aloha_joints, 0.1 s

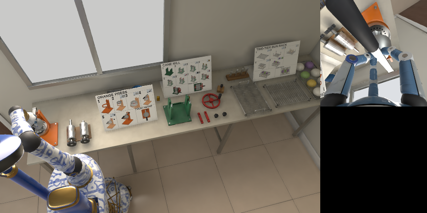R joints -96 14 -67 111 7 48 -1, 432 233 267, 29 2 -96, 84 48 26, 11, tips 0 -6 145, 25 14 146, -5 2 145. Torso joints 536. Base. Camera -541 -364 1621, 55 -14 -83, -25 -97 0
[-1.683, 0.240, -1.170, 1.945, 0.115, 0.841, -0.019, 0.08, 0.000, -0.006, 0.145, 0.025, 0.014, 0.146, -0.005, 0.002, 0.145, 0.536, 0.000, 0.000, 0.000]

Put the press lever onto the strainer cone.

[-1.656, 0.259, -1.144, 1.977, 0.141, 0.796, -0.037, 0.08, 0.000, 0.013, 0.132, -0.003, -0.002, 0.130, 0.021, -0.012, 0.123, 0.536, 0.000, 0.000, 0.000]
